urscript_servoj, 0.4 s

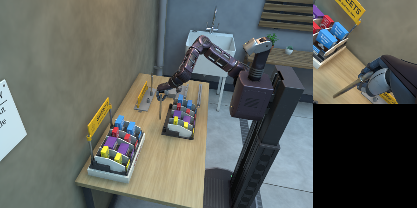R joints 121 9 -114 102 74 -70 96, 519 56 228, 8 -6 -100, 100 1 8, 2, tips 13 31 104, 21 50 106, 6 40 104, -8 35 49, -18 32 47. Torso joints 674. Base. Camera 343 1122 965, 15 -80 -58, -98 -21 4
servoj([2.1115, 0.1648, -1.9924, 1.7793, 1.2828, -1.2181, 1.6697])
rq_move(249)
set_thumb([0.013, 0.031, 0.104])
set_index([0.021, 0.050, 0.106])
set_middle([0.006, 0.040, 0.104])
set_ring([-0.008, 0.035, 0.049])
set_little([-0.018, 0.032, 0.047])
set_torso([0.674])
set_base([0.000, 0.000, 0.0000])

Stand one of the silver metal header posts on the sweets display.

servoj([2.0910, 0.1176, -2.0003, 1.7824, 1.2643, -1.2180, 1.7332])
rq_move(255)
set_thumb([0.014, 0.036, 0.103])
set_index([0.019, 0.045, 0.104])
set_middle([0.005, 0.039, 0.103])
set_ring([-0.009, 0.035, 0.049])
set_little([-0.017, 0.033, 0.047])
